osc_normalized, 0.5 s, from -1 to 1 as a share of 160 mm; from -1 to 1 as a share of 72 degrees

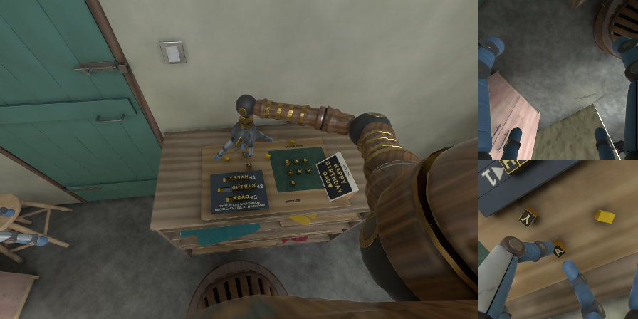R 673 -213 62, 0 0 -100, 99 12 0, 26, tips 0 -23 179, 146 0 158, 0 23 178, -144 0 160. L 365 555 300, 0 0 -100, 0 -100 0, 195, tips 0 110 179, 110 0 179, 0 -110 179, -110 0 179. Base. Head -16 55. Camera 104 -18 846, 55 -16 -82, -28 -96 0

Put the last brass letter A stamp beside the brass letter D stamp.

[0.003, -0.002, -0.132, 0.006, 0.000, -0.011, 0.84, 0.000, 0.046, 0.000, 0.000, 0.000, 0.000, 0.000, -0.034, 0.001, 0.010, 0.000, 0.009, 0.000, 0.000, 0.000, 0.000, 0.000, 0.000, -1.00, 0.000, 0.000, 0.000, 0.000, 0.000, 0.000, 0.000, 0.000, 0.000, 0.000, 0.000, 0.000, 0.000, 0.000, 0.000, 0.000, 0.000]
